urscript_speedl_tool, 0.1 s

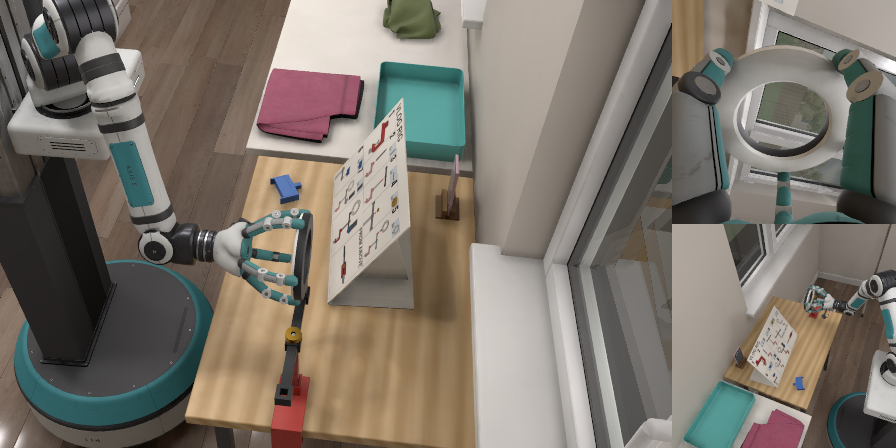R -28 962 838, 99 -1 -11, -8 -81 -58, 151, tips 0 -86 147, 80 -27 147, 49 67 147, -48 66 148, -79 -27 147. Base. Camera 2045, 3 72 69, 100 -4 0

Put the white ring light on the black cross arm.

speedl(in_tool([-0.010, -0.014, -0.002, 0.00, 0.00, 0.00]), a=5)
rq_move(36)
set_thumb([0.000, 0.000, 0.000])
set_index([0.000, 0.000, 0.000])
set_middle([0.000, 0.000, 0.000])
set_ring([0.000, 0.000, 0.000])
set_little([0.000, 0.000, 0.000])
set_base([0.000, 0.000, 0.00])
